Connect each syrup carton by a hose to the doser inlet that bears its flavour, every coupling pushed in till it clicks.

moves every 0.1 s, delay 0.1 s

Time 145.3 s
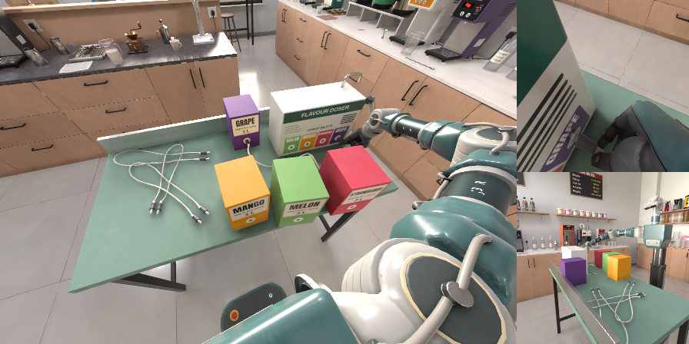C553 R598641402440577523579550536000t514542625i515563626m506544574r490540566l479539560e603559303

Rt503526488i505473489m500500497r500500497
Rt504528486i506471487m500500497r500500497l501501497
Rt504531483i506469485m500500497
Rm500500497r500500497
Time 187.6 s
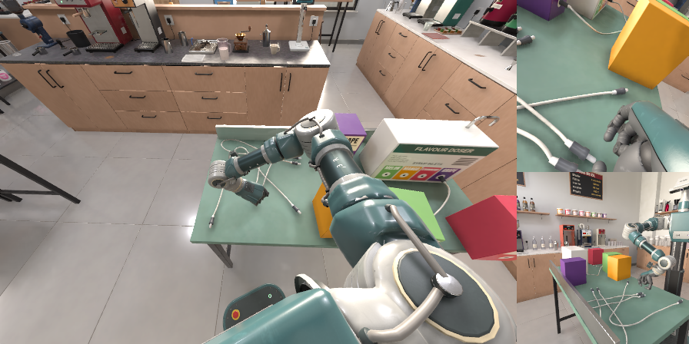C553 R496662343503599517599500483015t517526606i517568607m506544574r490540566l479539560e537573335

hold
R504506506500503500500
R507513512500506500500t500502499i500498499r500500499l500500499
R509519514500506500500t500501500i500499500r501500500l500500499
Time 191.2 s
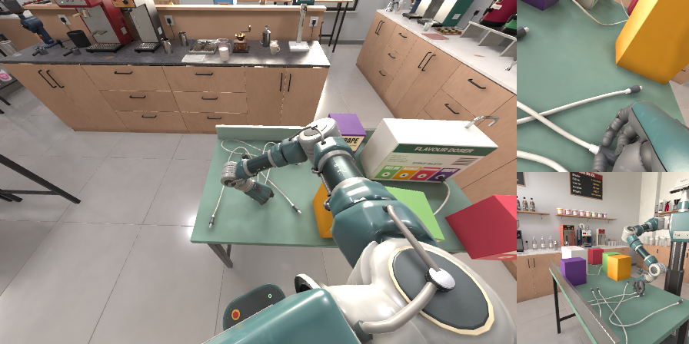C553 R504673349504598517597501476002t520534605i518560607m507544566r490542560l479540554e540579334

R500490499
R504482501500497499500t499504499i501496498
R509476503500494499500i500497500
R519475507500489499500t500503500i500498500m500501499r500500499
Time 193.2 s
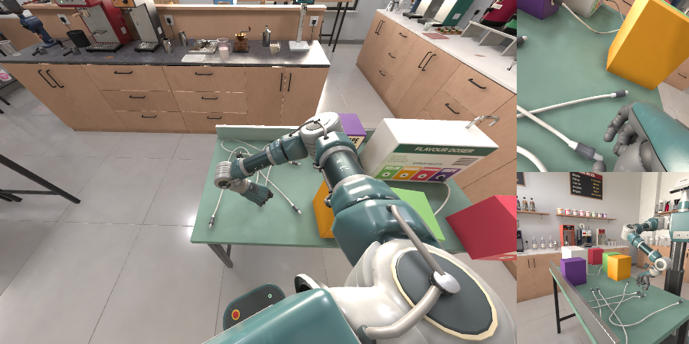C553 R501665344504598517598499480014t517527607i517568607m507544574r490541566l479539560e540575334

R508521511500496501500
R504521506i500499500
R501516502
R500510499
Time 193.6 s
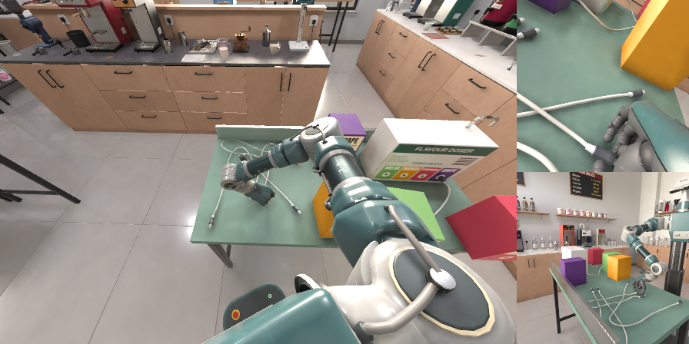C553 R503672348502599517599501484012t517528606i517567608m507544574r490541566l479539560e541578334

R500510499t500499500
hold
hold
hold
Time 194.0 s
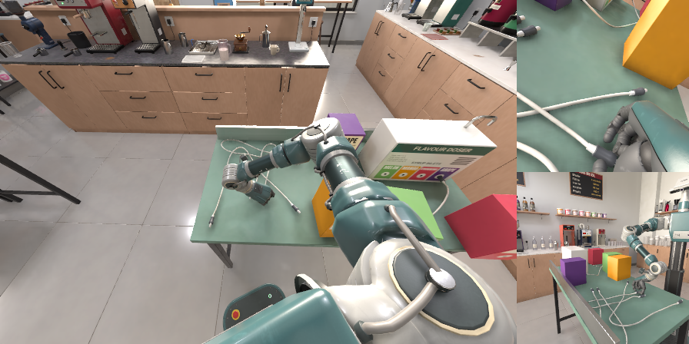C553 R503672349499598518599503485012t518528606i517567608m507544574r490541566l479539560e541578335

R499506499t500500501i500499500
R499503499t500503500i501496499m500500499r500500499l500500499
Rt500506499i501494498m500500497r500500497l501500497
Rt500508498i501492497
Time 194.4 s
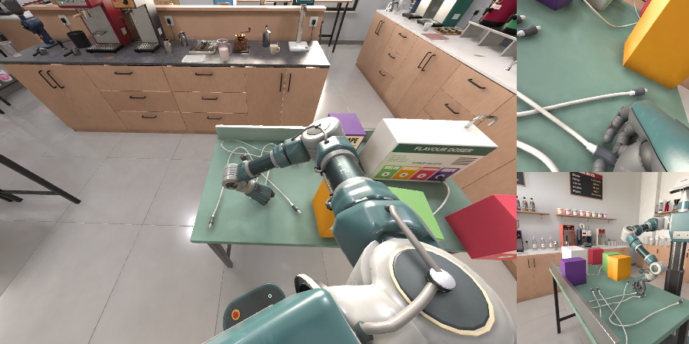C553 R503672349500598517599503485009t517530606i518564607m507544574r490541565l478539559e542578334

Rt501507498i501493497m500500497r500500497
Rt501504499m500500497r500500497l501501497
Ri500497500m500500497
Rt500505499m500500497r500500497
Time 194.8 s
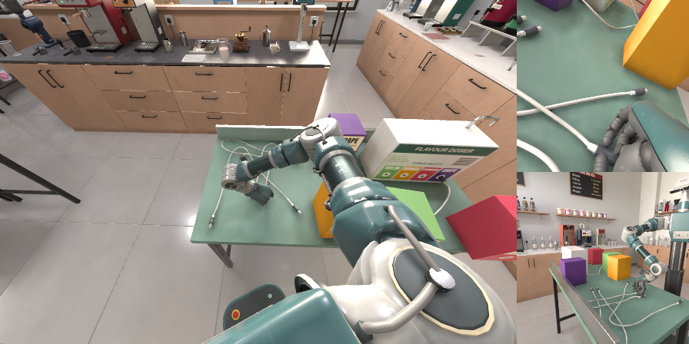C553 R503673349501599517599501484002t518534605i519559604m507544569r490540562l479540556e541578333

Rt500506498i500497501m500500497r500501497l500500498
Rm500500497l500500498
hold
Rt500507497i500496500m500501498r500501498l500501499
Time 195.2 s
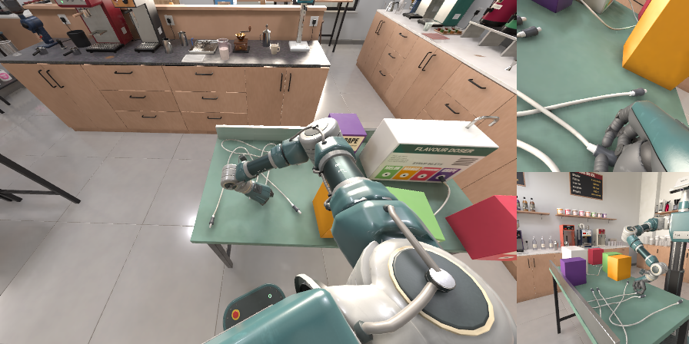C553 R503673349502599517599501484002t518534605i519559605m507544565r490541558l479540553e541578333

R501502497
R506502496
R511501495
R518501494
R522502494
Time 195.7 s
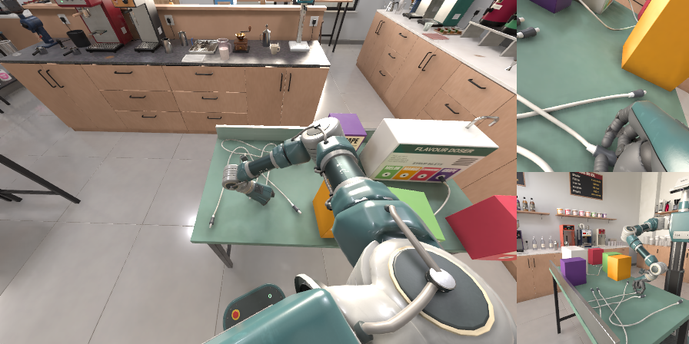C553 R505672348502599517599501484002t518534605i518559606m507545564r490542557l478541552e543578333

R520502493
R515502494t501505498i501497499
R509500496t500501500i500499500
R503498498t500499501i500501500
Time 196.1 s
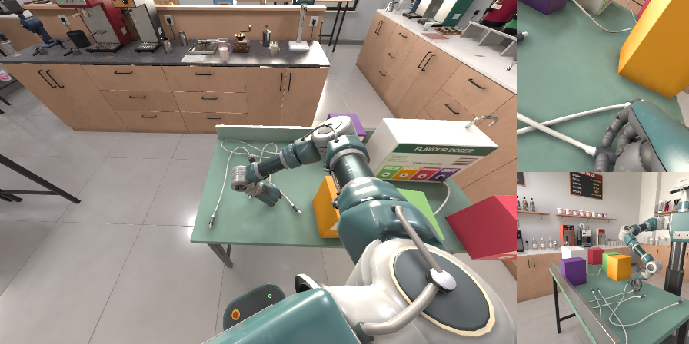C553 R513672347502599517599501484001t517535604i518559606m507545564r490542557l478541552e549577333

Rt500497502i500502500
Rt500496502i500503500
Rt500495502i500503500
Rt500493502i499505500m500500502r500500501l500500501
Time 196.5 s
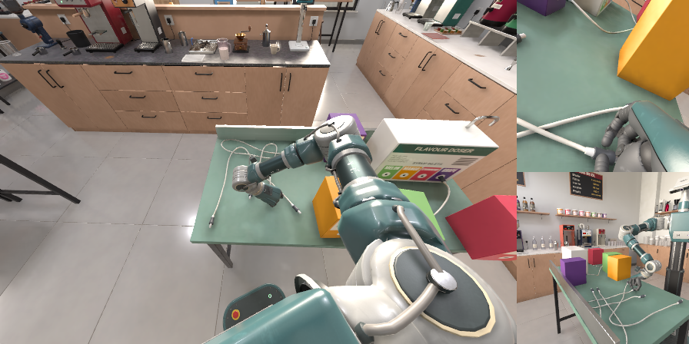C553 R513672346502599517599501484004t517534605i519561607m507545564r490542557l478541552e550576333

Rt500495501i499505501m500499505r500499502
Rm500500506r500498506l501497503
Rt500499500m500500506r500499505l501498505
Ri500501500m500500505
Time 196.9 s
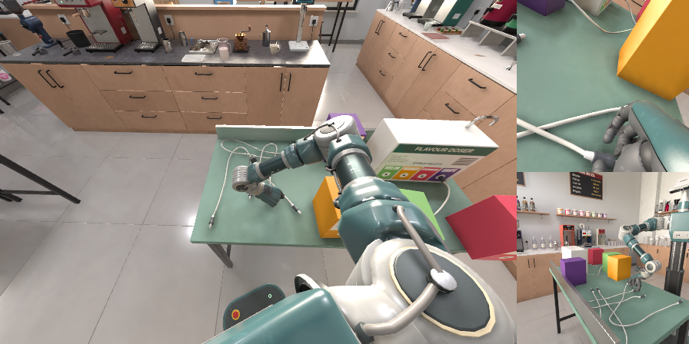C553 R513672346502599517599500484012t517528607i518566607m507544569r490541559l478540553e550576333

Rr500500502
Rr500500502l500500502
R498500499500496500500r500500502
R496502500501490500500m500500501r500500502l500500502
